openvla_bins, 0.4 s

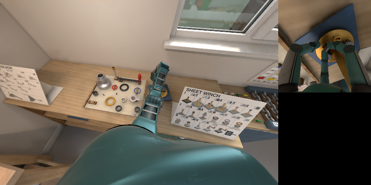R 158 -59 830, 17 64 75, 55 58 -61, 18, tips 0 -21 152, 14 8 152, -13 7 152. Base. Camera 704, 0 -56 -83

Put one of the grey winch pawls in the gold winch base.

129 127 129 128 128 128 5 128 128 128 128 128 128 128 128 128 128 128 128
